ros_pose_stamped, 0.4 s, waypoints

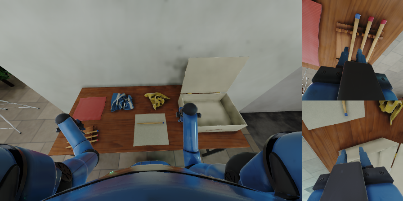R 447 -235 185, 27 -3 -96, 96 0 27, 40. L 409 534 75, 1 0 -100, -98 -20 -1, 28. Base. Camera 104 -3 874, 60 -2 -80, -4 -100 0
right_pose: {position: {x: 0.4467, y: -0.2352, z: 0.1846}, orientation: {x: 0.703, y: 0.697, z: 0.085, w: 0.109}}
right_gripper: {position: 0.0403}
left_pose: {position: {x: 0.4094, y: 0.5336, z: 0.0751}, orientation: {x: -0.776, y: 0.631, z: -0.003, w: 0.001}}
left_gripper: {position: 0.0279}
base: {forward: 0.0000, left: 0.0000, turn_left: 0.000}

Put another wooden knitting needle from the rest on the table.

right_pose: {position: {x: 0.4466, y: -0.2353, z: 0.1846}, orientation: {x: 0.703, y: 0.697, z: 0.085, w: 0.109}}
left_pose: {position: {x: 0.4058, y: 0.5574, z: 0.0418}, orientation: {x: -0.779, y: 0.627, z: -0.003, w: 0.001}}
base: {forward: -0.0001, left: 0.0002, turn_left: 0.000}
